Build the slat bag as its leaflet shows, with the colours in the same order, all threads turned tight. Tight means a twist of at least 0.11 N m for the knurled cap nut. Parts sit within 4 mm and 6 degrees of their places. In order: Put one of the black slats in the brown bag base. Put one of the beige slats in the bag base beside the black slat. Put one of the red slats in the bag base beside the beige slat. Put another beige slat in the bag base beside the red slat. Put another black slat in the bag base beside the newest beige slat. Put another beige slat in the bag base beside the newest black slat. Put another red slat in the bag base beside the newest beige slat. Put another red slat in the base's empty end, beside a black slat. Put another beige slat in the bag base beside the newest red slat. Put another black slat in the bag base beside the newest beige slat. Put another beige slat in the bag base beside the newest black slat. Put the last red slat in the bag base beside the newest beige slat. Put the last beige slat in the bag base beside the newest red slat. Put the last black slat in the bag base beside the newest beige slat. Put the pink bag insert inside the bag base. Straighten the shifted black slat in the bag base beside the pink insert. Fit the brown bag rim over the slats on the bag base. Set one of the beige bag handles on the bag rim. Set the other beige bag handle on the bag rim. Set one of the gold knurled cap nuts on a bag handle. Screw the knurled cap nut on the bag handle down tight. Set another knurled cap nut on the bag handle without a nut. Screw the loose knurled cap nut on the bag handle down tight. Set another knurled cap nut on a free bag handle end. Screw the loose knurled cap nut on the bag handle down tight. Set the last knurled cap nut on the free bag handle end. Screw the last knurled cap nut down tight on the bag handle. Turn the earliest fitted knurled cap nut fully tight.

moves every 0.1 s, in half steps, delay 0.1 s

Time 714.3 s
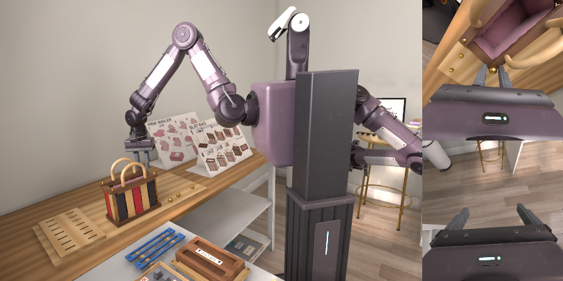C516 R680639552548573549571500430110e673580440 L424596493500600500400500503026e482473486

hold
hold
L500498498500508500500
L500498498500548500500
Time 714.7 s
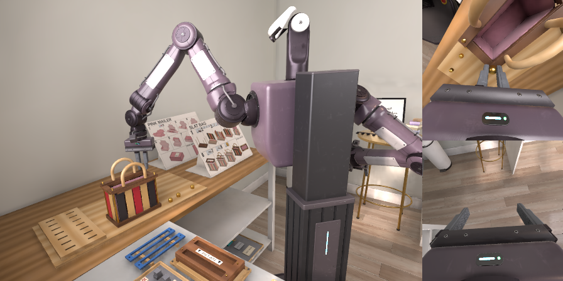C516 R680639551548573549571500430110e673580440 L424596493500600500400500504017e482473486

L500498498500592500500
L502498498500614500500
L502498498500618500500
L502498498500618500500
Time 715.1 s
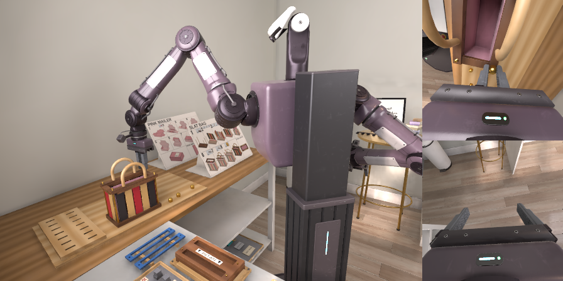C516 R680639552548573549571500430110e673580440 L424596493500600500425500567017e484475493

L502498498500616500500
L502498498500618500500
L502498498500618500500
L502498498500618500500e506524531
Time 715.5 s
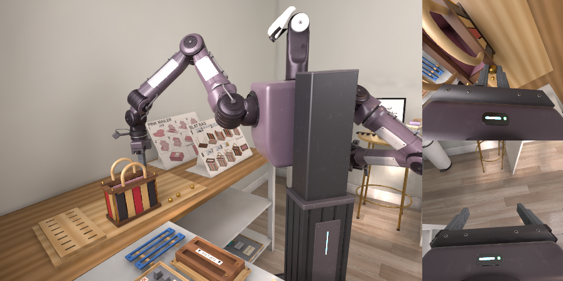C516 R680639552548573549571500430110e673580440 L424596493500600500505500600017e486480502

L502498498500618500500
L502498498500618500500
L500498498500616500500
L500498498500616500500e501528526
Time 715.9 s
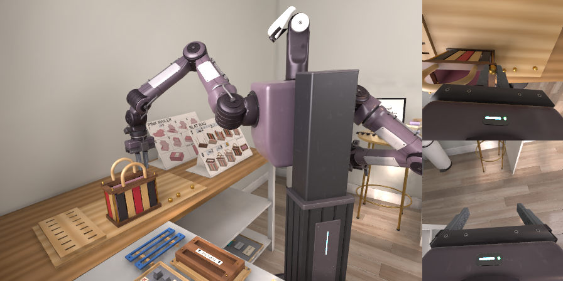C516 R680639551548573549571500430110e673580440 L424596493500600500580500559017e487486510

L500498498500618500500
L499498496500618500500
L501498496500618500507e502530522
L501498496500616500500
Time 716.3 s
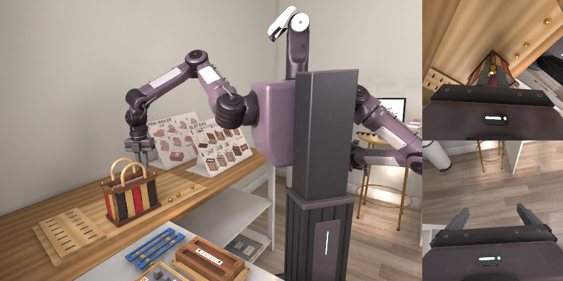C516 R680639551548573549571500430110e673580440 L424596493500600500597500475017e488493516

L501498496500618500500
L502498498500618500500
L500500498500618500500e501528516
L500498498500616500500e501508504
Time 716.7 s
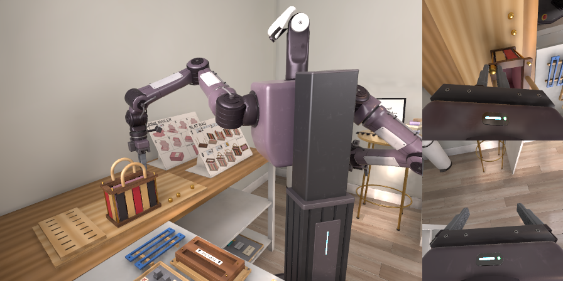C516 R680639552548573549571500430110e673580440 L424596493500600500541500409017e488500520

L500498498500616500500e500502502
L500498498500618500500
L500498498500610500500e500524512
L502498498500568500500
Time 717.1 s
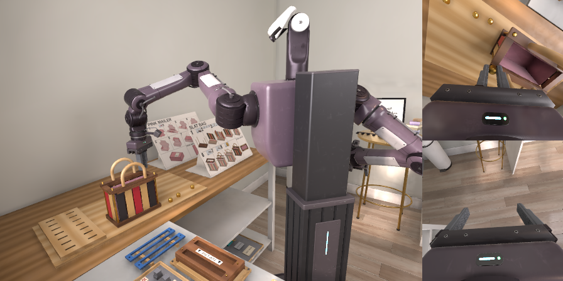C516 R680639551548573549571500430110e673580440 L424596493500600500456500410017e488503522

L502498498500524502500
hold
L502498498500500500500
L502498498500500500510
L502498498500500500508
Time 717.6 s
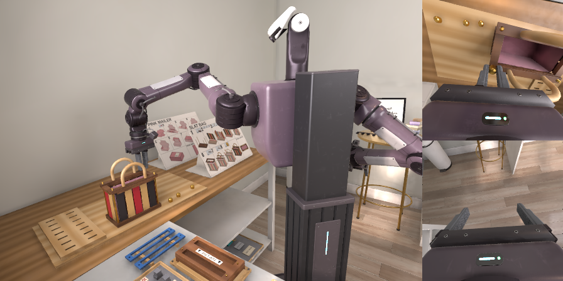C516 R680639552548573549571500430110e673580440 L424596493500600500439500421017e488505523

hold
hold
L502500498500492500500
L502500498500450500500
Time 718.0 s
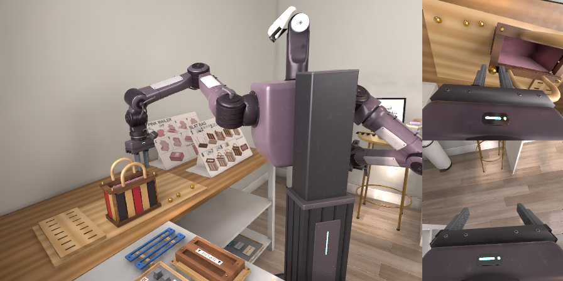C516 R680639551548573549571500430110e673580440 L424596493500600500440500420027e488505523

L502498498500406500500e502474487
L502498500500388500500
L502498500500382500500
L500498498500382500500e499468482
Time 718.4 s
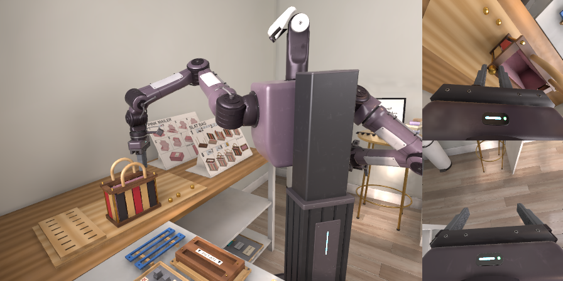C516 R680639551548573549571500430110e673580440 L424596493500600500504500400025e488501521

L500500498500384500500
L500500498500382500500
L502498498500382500500e500466476
L502498498500382502500
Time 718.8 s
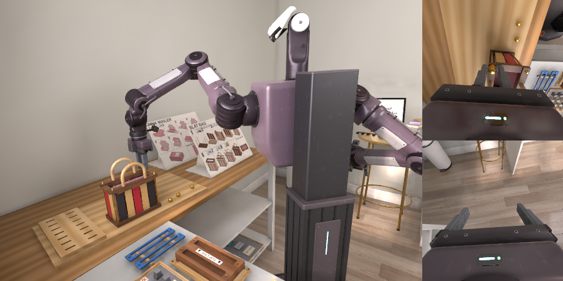C516 R680639551548573549571500430110e673580440 L424596493500600499580499440025e487495517

L502498500500384502500
L502498500500382500500e496468470
L500498498500382500500
L500500498500382500500
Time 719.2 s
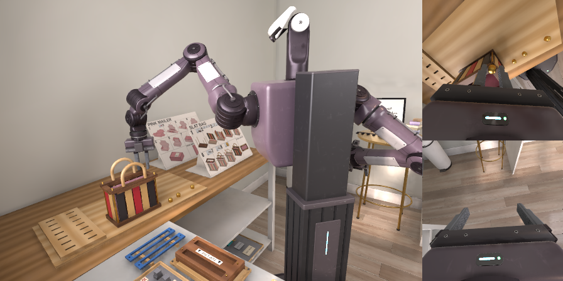C516 R680639552548573549571500430110e673580440 L424596493500600500597500525025e487487511

L502500498500384500500
L502498500500384502500e497470464
L502498498500382502500
L502498498500382500500
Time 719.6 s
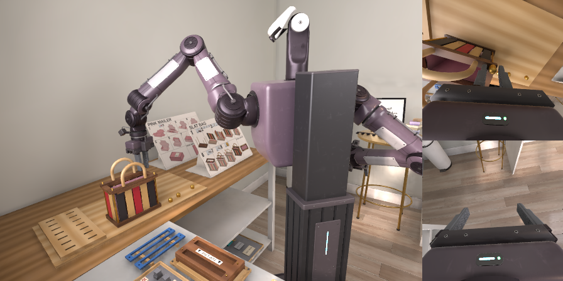C516 R680639552548573549571500430110e673580440 L424596493500600500542500591025e486481503

L500498498500384500500
L500498500500382500500e492478459
L502500500500382500500
L502498498500384500500
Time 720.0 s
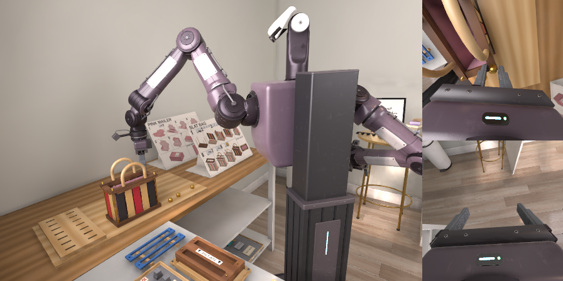C516 R680639552548573549571500430110e673580440 L424596493500600500455500590025e484476495

L500498498500384500500
L500498498500382500500e494492477
L502498500500390500500e500500502
L502500500500432500500
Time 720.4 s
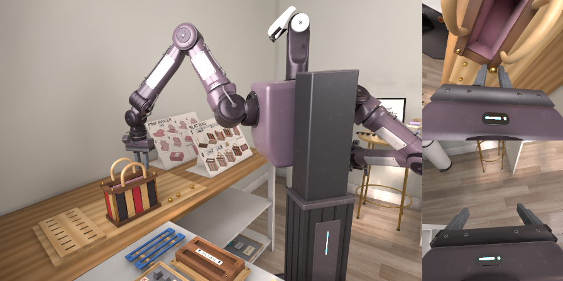C516 R680639551548573549571500430110e673580440 L424596493500600500403500523025e482473487

hold
L500498498500496500500
hold
hold
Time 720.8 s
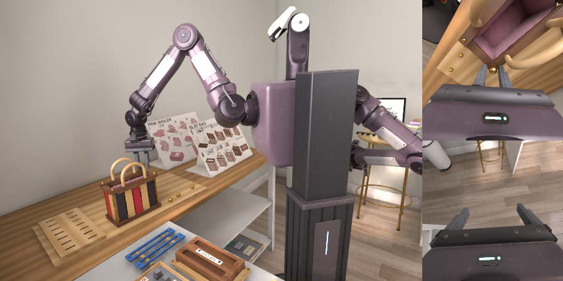C516 R680639552548573549571500430110e673580440 L424596493500600500400500502025e482473488

L502498498500502500489
L502498498500510500500
L502500498500550500500
L502500498500594500500
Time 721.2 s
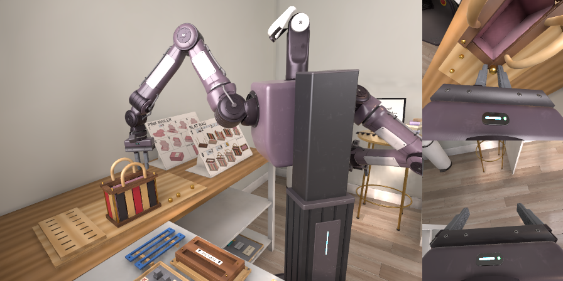C516 R680639551548573549571500430110e673580440 L424596493500600500401500510017e482473488

L502500498500614500500
L502500498500616500500
L502500498500616500497
L502500498500618500500
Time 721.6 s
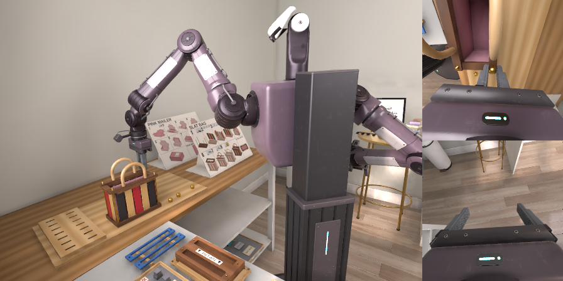C516 R680639552548573549571500430110e673580440 L424596493500600500441500581017e485477497

L502500498500618500497
L502500498500618500497e508524533
L502500498500618502497
L502500498500618500497
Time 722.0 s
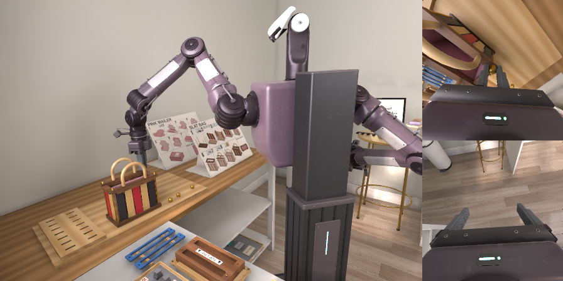C516 R680639552548573549571500430110e673580440 L424596493500600500526500596017e486483505

L502500498500618500500
L502500498500616500500e503528528
L501500496500618500500
L501500496500618500500
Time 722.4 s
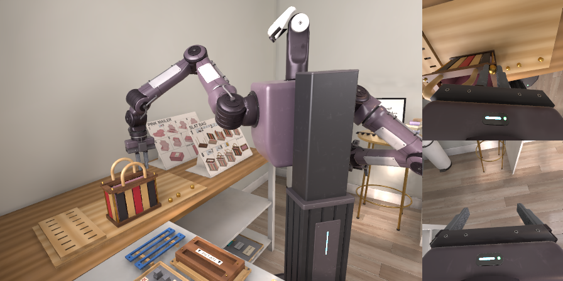C516 R680639552548573549571500430110e673580440 L424596493500600500591500541017e487489512

L499500496500618500500
L500500498500618500506e502528522
L500500498500618500500
L500500498500618500500
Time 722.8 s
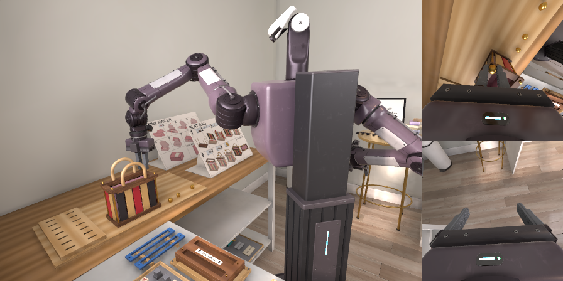C516 R680639552548573549571500430110e673580440 L424596493500600500589500454018e488496518

L500500498500618500500e501530516
L502500500500618500500e501512506
L502500500500618500500e500504502
L502498498500618500500
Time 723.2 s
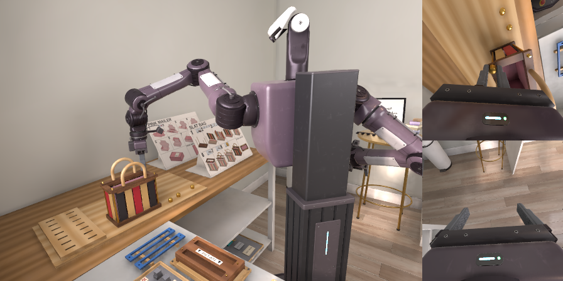C516 R680639552548573549571500430110e673580440 L424596493500600500521500402018e488501521

L500498498500618500500e499508504
L500500498500610500490e500500500
L502500498500568500500
L501500496500524500500
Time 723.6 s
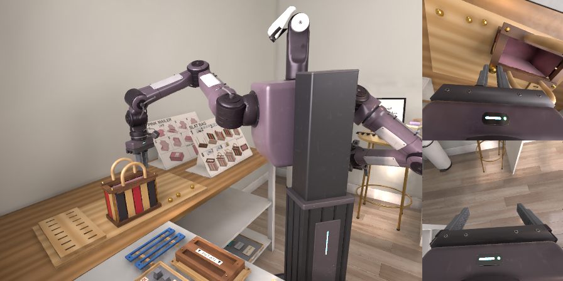C516 R680639552548573549571500430110e673580440 L424596493500600500443500418018e488503522

hold
hold
hold
L500498498500492500500
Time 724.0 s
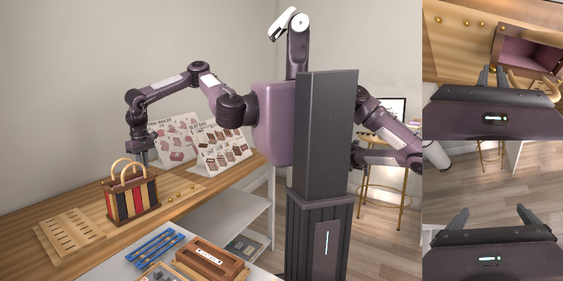C516 R680639552548573549571500430110e673580440 L424596493500600500439500421017e488503522

L500498498500452500500
L500498498500410500500e499474486
L502498498500392500500
L502498498500388500500
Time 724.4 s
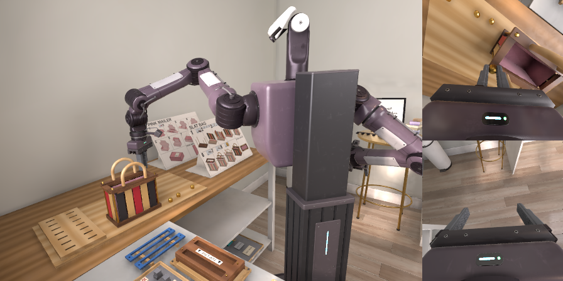C516 R680639551548573549571500430110e673580440 L424596493500600500480500402017e488501520

L502498498500388500500e498470480
L502498498500388500500
L500498498500388500500
L500498500500396500500e498470476
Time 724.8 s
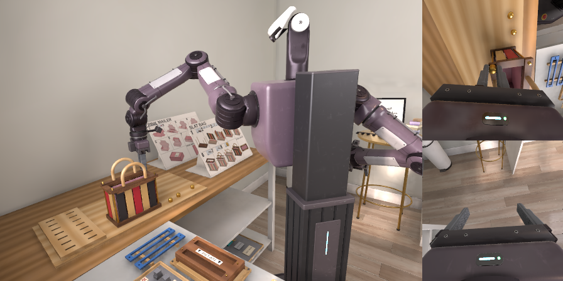C516 R680639551548573549571500430110e673580440 L424596493500600500560500420017e488494516

L500498500500434500500
hold
hold
hold
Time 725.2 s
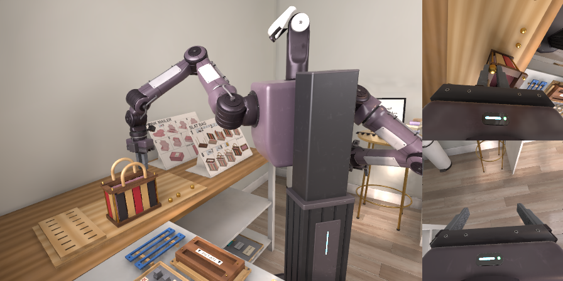C516 R680639551548573549571500430110e673580440 L424596493500600500586500450017e487490513

hold
L502498498500500500510
L502498498500500500509
hold
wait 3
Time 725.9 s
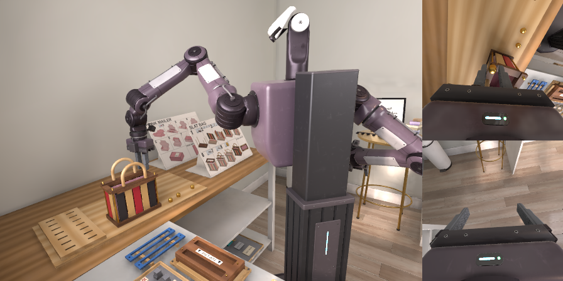C516 R680639552548573549571500430110e673580440 L424596493500600500586500450026e487490513

L500490500
L500474500
L508466499500498500504
L522470500502494500500
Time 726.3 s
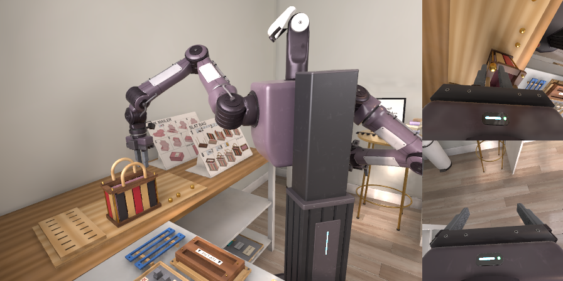C516 R680639552548573549571500430110e673580440 L424593493500600499586500450026e488489513

L544478506500480500500
L569490511500462500500
L586500514500448500500
L594504515500442500500e581480499
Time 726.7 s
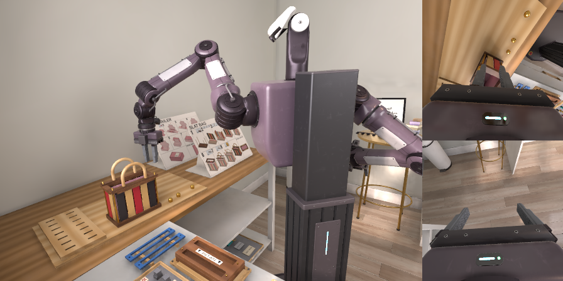C516 R680639551548573549571500430110e673580440 L436589495500600500595500469030e498485513

L586518512500442500500e571486497
L573540509500444500500
L554562506500444500500
L533582504500444500500
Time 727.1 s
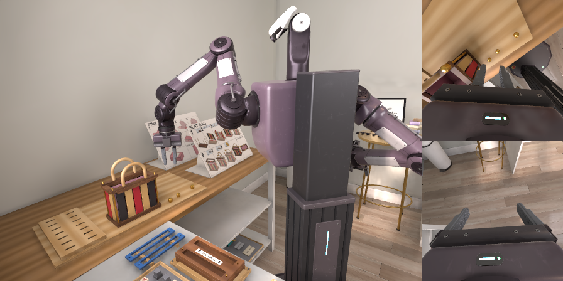C516 R680639551548573549571500430110e673580440 L453595498500600500599500512030e513483514

L517594503502454500500
L506598501502476500500e440548529
L500586498500492500500
L499564496
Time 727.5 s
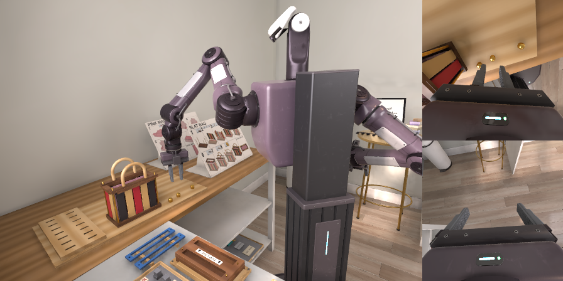C516 R680639552548573549571500430110e673580440 L457616499500600500593500538030e506491520

L502538498
L502520498
hold
L500502498
